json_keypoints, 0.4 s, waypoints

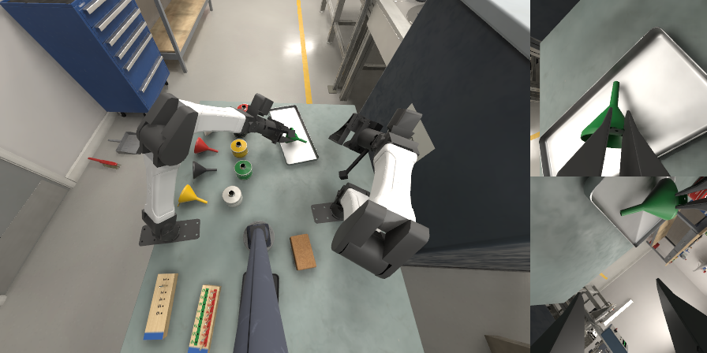R 279 -324 121, 84 19 -51, 10 86 50, 75. L 357 -177 72, 17 -75 -64, -59 45 -68, 14. Camera -96 -8 626, 47 -6 -88, -12 -99 0
{"right": {"points": [178.7, -346.9, 182.5, 274.4, -364.6, 97.8, 284.3, -282.9, 145.1]}, "left": {"points": [336.2, -87.1, 148.7, 346.6, -169.2, 60.2, 366.6, -184.5, 83.2]}}

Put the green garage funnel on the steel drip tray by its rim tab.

{"left": {"points": [335.9, -86.5, 146.3, 337.6, -162.2, 47.9, 374.9, -190.8, 91.4]}}
